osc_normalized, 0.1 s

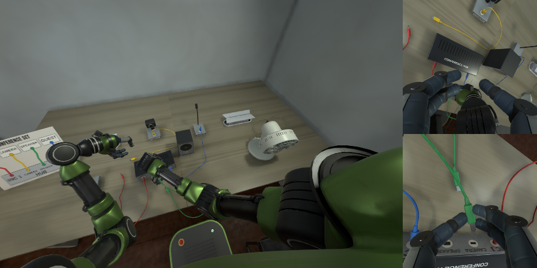R 464 137 841, -14 25 -96, -42 86 29, 7, tips 0 -11 145, 12 12 147, -12 13 146. L 547 222 1111, 34 -27 -90, 37 -84 40, 26, tips 0 22 146, 12 -21 146, -12 -21 147. Base. Camera 107 -20 1660, 60 -18 -78, -28 -96 0

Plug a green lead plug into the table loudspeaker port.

[0.000, -0.013, 0.015, 0.126, 0.048, -0.202, 1.00, 0.000, 0.000, 0.000, 0.000, 0.000, 0.000, 0.000, 0.000, 0.000, -0.034, -0.033, -0.022, -0.001, 0.018, -0.010, 0.58, 0.000, 0.000, 0.000, 0.000, 0.000, 0.000, 0.000, 0.000, 0.000, 0.000, 0.000, 0.000]
